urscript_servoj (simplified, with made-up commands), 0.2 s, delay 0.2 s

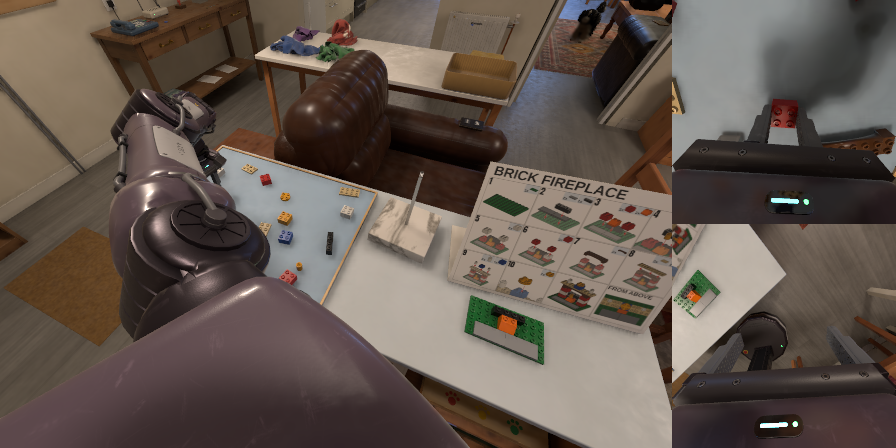R joints -23 141 32 101 -76 43 138, 471 -302 353, 3 -2 -100, -9 -100 1, 110. L joints 57 86 -109 31 -55 41 -19, 161 808 26, 0 0 -100, -92 -38 0, 30. Torso joints 770. Base. Head 54 50. Camera 99 65 636, 37 51 -77, 81 -59 0
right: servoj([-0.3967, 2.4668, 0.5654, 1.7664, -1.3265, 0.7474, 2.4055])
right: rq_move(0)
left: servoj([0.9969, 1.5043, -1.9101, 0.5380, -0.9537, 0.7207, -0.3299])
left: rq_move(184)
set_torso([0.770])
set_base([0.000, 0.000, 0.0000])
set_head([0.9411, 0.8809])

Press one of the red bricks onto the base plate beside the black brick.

right: servoj([-0.3946, 2.4646, 0.5643, 1.7681, -1.3272, 0.7469, 2.4045])
left: servoj([1.1639, 1.6527, -1.7934, 0.7599, -1.1314, 0.4643, -0.4007])
left: rq_move(255)
set_base([0.000, 0.000, -0.0002])
set_head([0.9400, 0.8805])
